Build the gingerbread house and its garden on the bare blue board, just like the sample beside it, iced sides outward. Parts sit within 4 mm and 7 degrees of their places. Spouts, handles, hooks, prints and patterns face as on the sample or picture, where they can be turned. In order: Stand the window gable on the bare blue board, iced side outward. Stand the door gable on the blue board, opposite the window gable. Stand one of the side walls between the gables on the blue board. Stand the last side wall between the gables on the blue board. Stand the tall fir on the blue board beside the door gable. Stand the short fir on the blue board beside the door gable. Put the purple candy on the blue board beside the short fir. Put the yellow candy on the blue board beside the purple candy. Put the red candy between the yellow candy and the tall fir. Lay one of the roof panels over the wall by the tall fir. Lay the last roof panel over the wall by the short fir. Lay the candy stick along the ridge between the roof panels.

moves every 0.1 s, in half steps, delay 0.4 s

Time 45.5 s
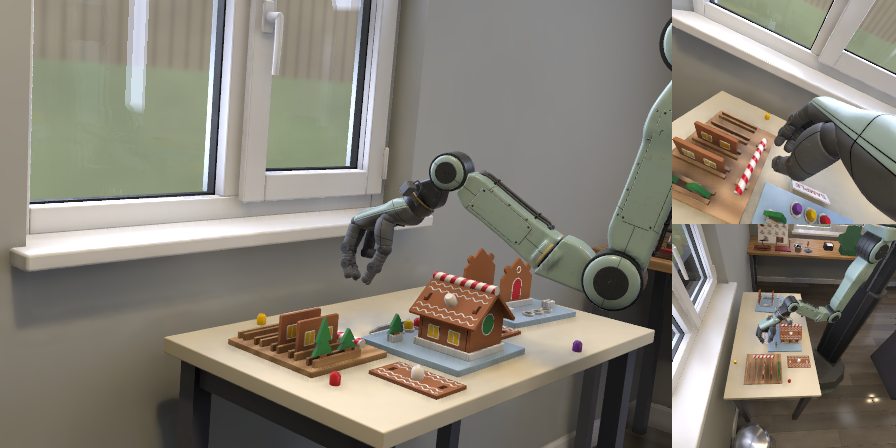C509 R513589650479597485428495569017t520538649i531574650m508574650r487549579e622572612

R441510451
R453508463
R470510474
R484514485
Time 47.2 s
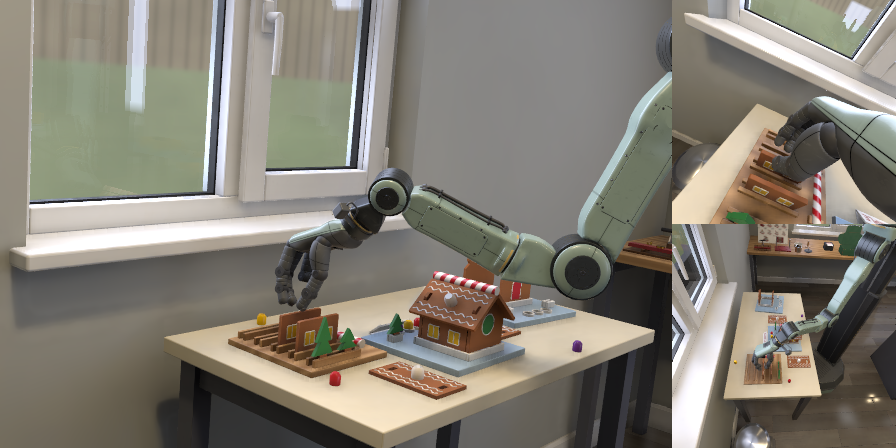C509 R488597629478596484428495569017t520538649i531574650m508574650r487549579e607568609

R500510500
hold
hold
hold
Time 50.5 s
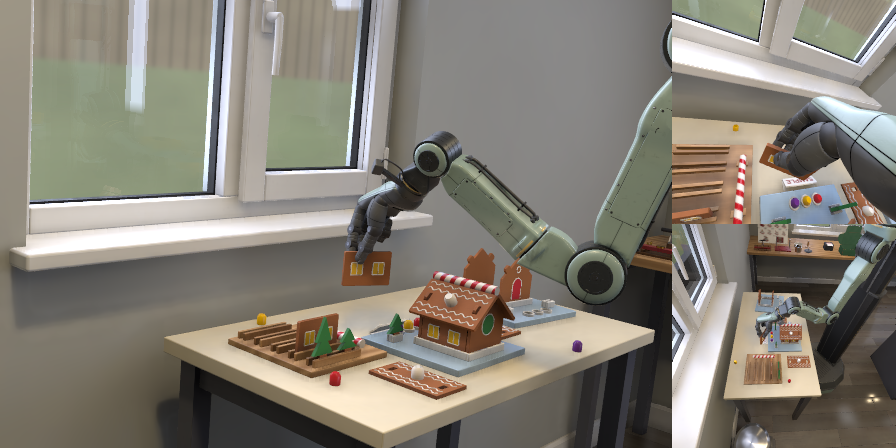C509 R518580663473596496470496595001t519545649i531565650m508566650r487551567e617571613

R569504580502540499500
R570504577501540497500
R570504577501540497500
R569504580501540497500
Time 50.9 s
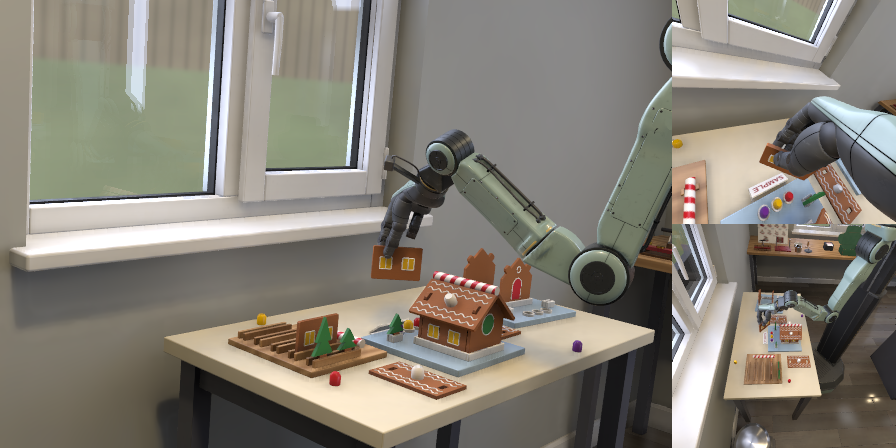C509 R536580683473596505503496600001t519545649i531565650m508566650r487551567e620572616

R569502580502540499500
R570500577502540499500
R570498577501540497500
R571498579501538497500
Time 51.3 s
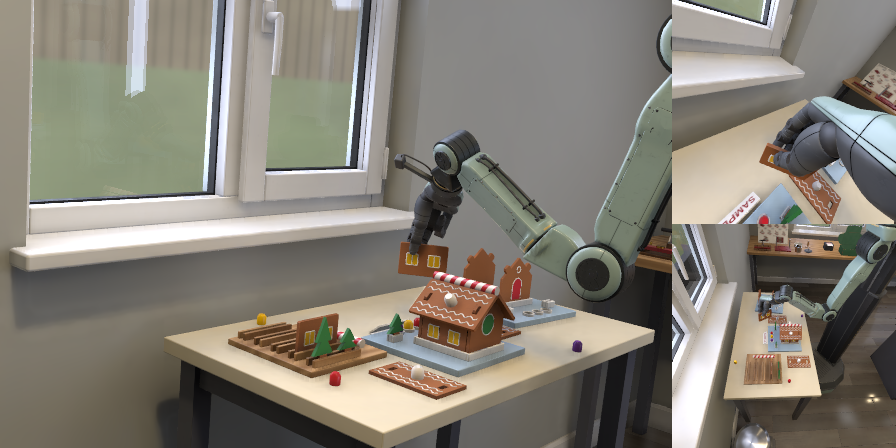C509 R551581700476596512532496595001t519545649i531565650m508566650r487551567e620571621

R572498581502538499500
R571498579502534499500
R569496574501526497500
R562496565501518497500
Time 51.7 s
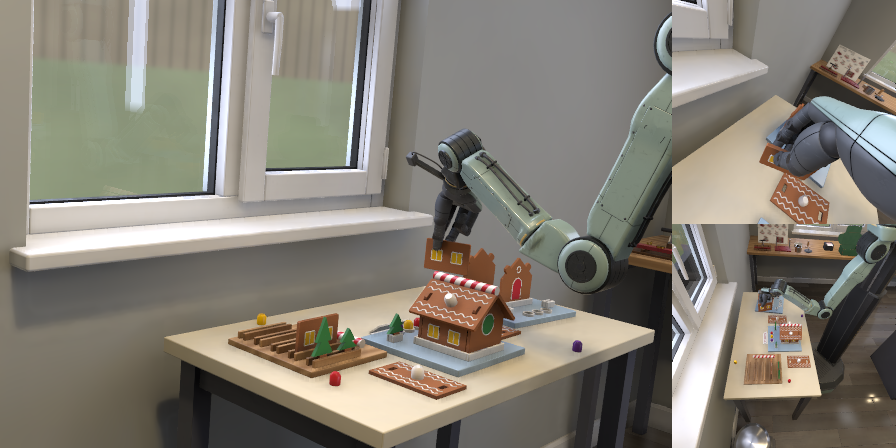C509 R564581715481596518555496583001t519545649i531565650m508566650r487551567e618569626

R553496555502510499500
R540498541
R526500527502502499500
R516502515
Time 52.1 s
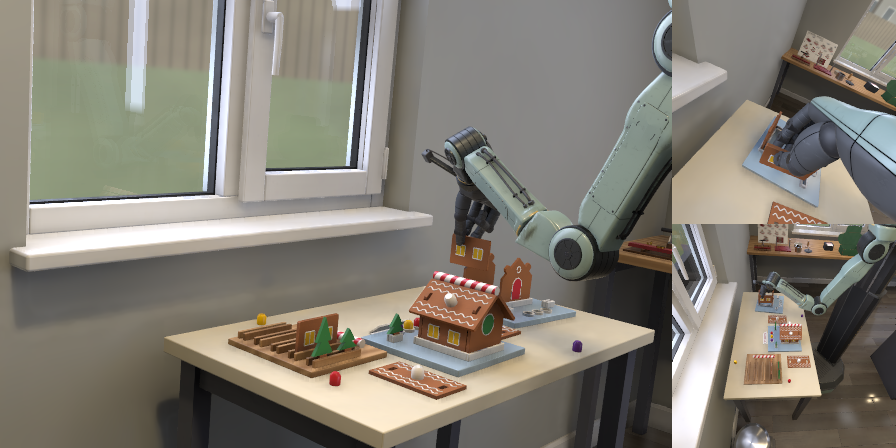C509 R580580732486597522574495568001t519545649i531565650m508566650r487551567e617566636

R505506506
R501510502
hold
R499502498
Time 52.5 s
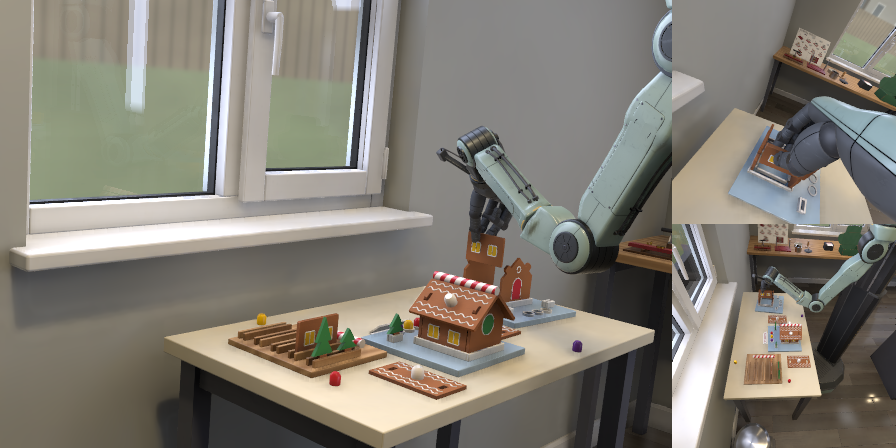C509 R590580742487596523577495564001t519545649i531565650m508566650r487551567e619565641

hold
hold
R500500500
hold
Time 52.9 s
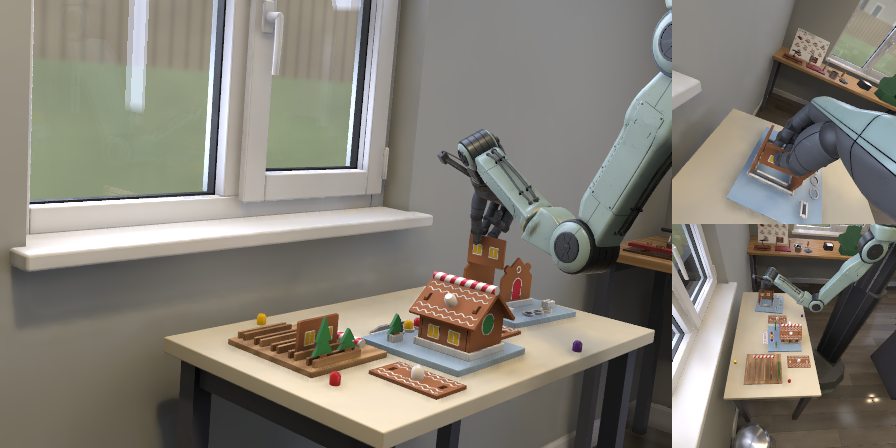C509 R590581743488596523577494564001t519545649i531565650m508566650r487551567e619565641

R501504502500502500500
R502508504501506502500
R503512505501506502500
R500518504501504502500
R499524503t502515495i498491496r500501500
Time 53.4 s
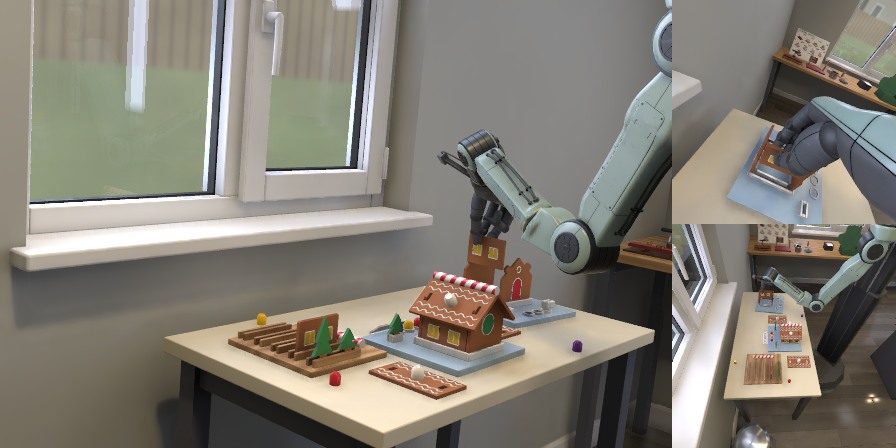C509 R590581743488596524577494564001t519545649i531565650m508566650r487551567e619565641

R500532500
R502540499
R502544499
R500540500
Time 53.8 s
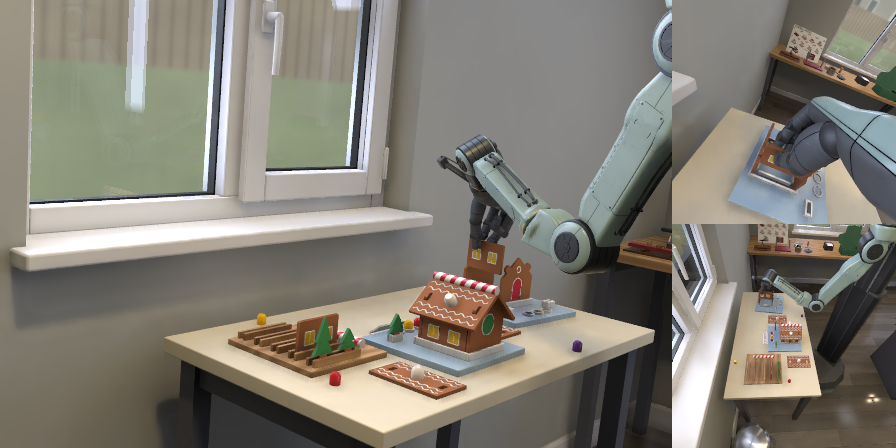C509 R590585744487596525579495561001t519545649i531565650m508566650r487551567e619565641

R500530500
R499520498
R499514498
R500508500
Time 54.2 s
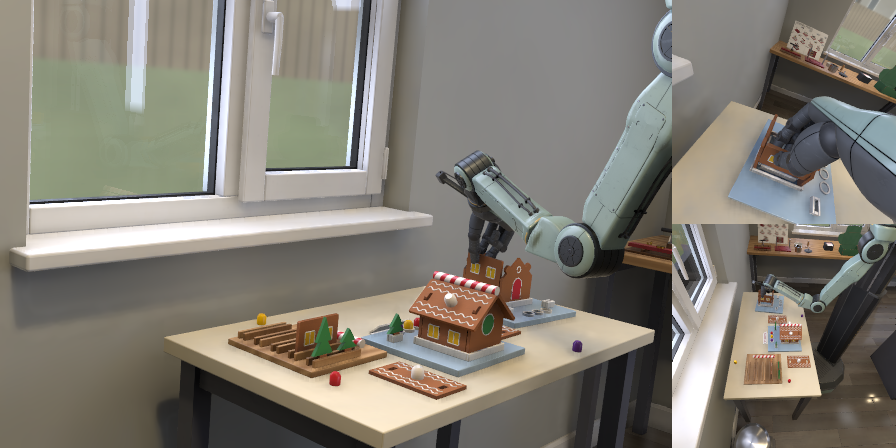C509 R590595744487596525579495561001t519545649i531565650m508566650r487552567e621566638

R500506500
hold
hold
hold
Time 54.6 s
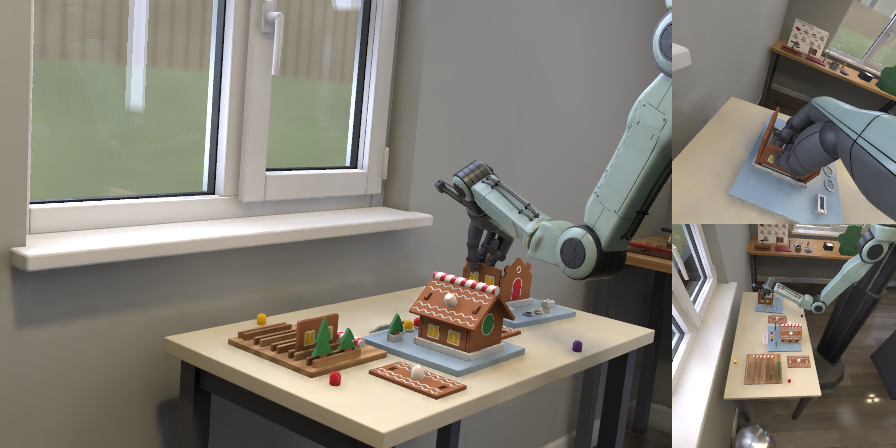C509 R590598744487596525579495561001t519545649i531565650m508566650r487552567e621567638

R500500500
R501502502497500499500
R499506503
R498508501497500499500
R499510498
R500510500
